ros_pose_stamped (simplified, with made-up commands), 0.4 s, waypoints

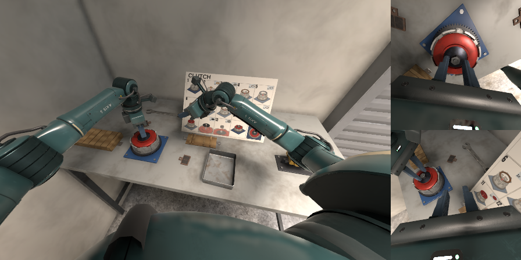R 571 -139 175, 59 48 -65, 64 -77 1, 30. L 593 48 103, 0 0 -100, -99 -17 0, 30. Base. Head -19 44. Camera 107 -27 534, 68 -24 -69, -33 -94 0
right_pose: {position: {x: 0.5713, y: -0.1389, z: 0.1749}, orientation: {x: -0.853, y: -0.310, z: -0.398, w: 0.138}}
right_gripper: {position: 0.0300}
left_pose: {position: {x: 0.5932, y: 0.0482, z: 0.1033}, orientation: {x: 0.765, y: -0.643, z: 0.000, w: 0.000}}
left_gripper: {position: 0.0298}
base: {forward: 0.0000, left: 0.0000, turn_left: 0.000}
head: {pan: -0.336, tilt: 0.767}

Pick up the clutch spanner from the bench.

right_pose: {position: {x: 0.5715, y: -0.1387, z: 0.1748}, orientation: {x: -0.853, y: -0.310, z: -0.398, w: 0.137}}
left_pose: {position: {x: 0.5957, y: 0.0855, z: 0.1330}, orientation: {x: 0.743, y: -0.659, z: 0.082, w: 0.087}}
head: {pan: -0.335, tilt: 0.766}
